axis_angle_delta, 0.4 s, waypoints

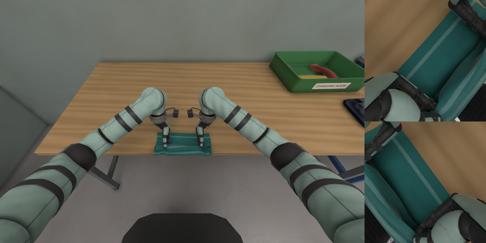R 434 -77 30, -78 0 -62, 62 14 -77, 0, tips 12 32 105, 14 44 106, 2 42 106. L 432 69 29, -79 -2 -62, -61 13 78, 0, tips 15 -29 106, 22 -39 105, 5 -42 105. Base. Head 0 43. Camera 153 0 541, 62 0 -79, 0 -100 0

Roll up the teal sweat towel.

right position: 0.2 -0.1 -0.1; rotation: 0.00 -1.00 0.05 9.4; thumb: 0.2 0.2 -0.3; index: 0.3 0.1 -0.1; middle: 0.1 0.8 0.0
left position: -0.2 -0.2 0.1; rotation: 0.04 -1.00 -0.03 9.9; thumb: -0.2 -0.4 -0.3; index: -0.4 -0.4 0.0; middle: -0.1 -0.8 0.0
base: 0.0 0.0 0.0
